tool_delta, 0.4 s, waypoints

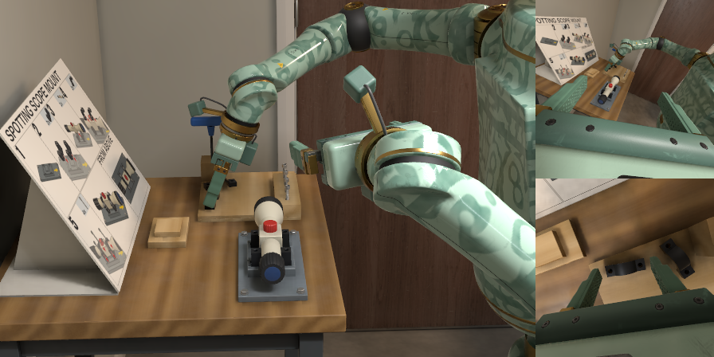R -107 629 1515, -36 93 4, 11 0 99, 76. L 86 339 959, -22 18 96, 96 -10 24, 110. Base. Camera 666, -1 37 93, 100 1 0

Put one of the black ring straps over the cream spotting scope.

R498500506500500500500 L500500500 B500500500
